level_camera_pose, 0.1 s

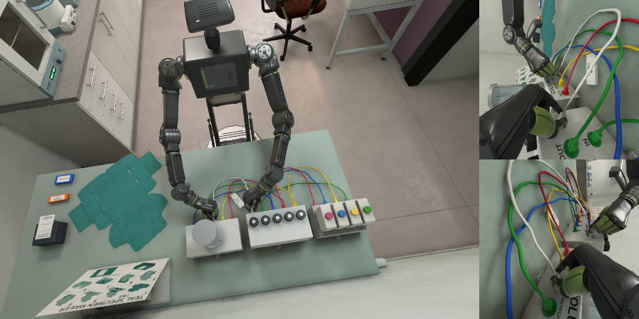R -215 1123 202, 15 75 -64, 98 0 22, 0, tips 18 38 123, 16 59 125, 7 45 62, -10 43 56, -22 42 51. L -19 1065 230, 2 75 -66, 100 -2 0, 0, tips 16 -37 124, 16 -58 125, 7 -45 63, -10 -43 56, -22 -42 51. Base. Camera 1175, -7 91 42, 100 7 0
R446781301515575436598500522000t500500500i500500500m500500500r500500500l500500500 L495766308502575434600498500000t500500500i500500500m500500500r500500500l500500500 B500500500

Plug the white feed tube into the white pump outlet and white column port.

R446780299514575435598500522000t498522491i505475489m500500501 L495767310t501478491i504522490l501500500
